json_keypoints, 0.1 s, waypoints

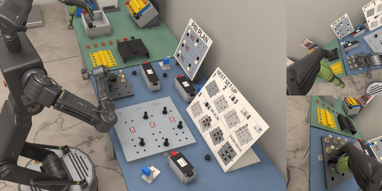R 427 -44 24, 0 0 -100, 74 67 0, 11, tips 15 32 125, 24 57 126, 6 59 125, -10 40 66, -21 39 59. L 360 36 434, 0 0 -100, -100 0 0, 96, tips 15 12 123, 21 -106 124, 4 -106 125, -13 -107 122, -28 -104 102. Base. Camera -74 -1247 1174, 38 62 -69, 85 -53 0
{"right": {"points": [426.7, -44.0, 144.5, 415.2, -54.8, 24.5, 438.2, -34.1, 24.4], "thumb": [15.3, 31.7, 124.9], "index": [24.0, 56.7, 126.0], "middle": [5.9, 58.7, 125.5], "ring": [-10.2, 39.8, 66.2], "little": [-21.2, 39.1, 59.3]}, "left": {"points": [359.8, 36.2, 554.3, 301.6, 36.1, 434.5, 417.6, 36.3, 434.2], "thumb": [15.0, 12.0, 123.1], "index": [21.1, -105.6, 124.2], "middle": [4.0, -106.2, 125.3], "ring": [-12.5, -106.9, 121.5], "little": [-28.1, -104.4, 102.2]}, "base": [0.0, 0.0, 0.000]}

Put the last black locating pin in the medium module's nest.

{"right": {"points": [424.3, -43.8, 144.5, 418.3, -51.0, 24.4, 433.2, -37.7, 24.6], "thumb": [15.2, 41.0, 122.9], "index": [23.0, 55.7, 125.0], "middle": [5.9, 57.9, 125.1], "ring": [-10.2, 39.8, 63.2], "little": [-21.2, 39.1, 57.3]}, "left": {"points": [360.0, 36.1, 554.3, 301.8, 36.0, 434.4, 417.8, 36.2, 434.2]}}
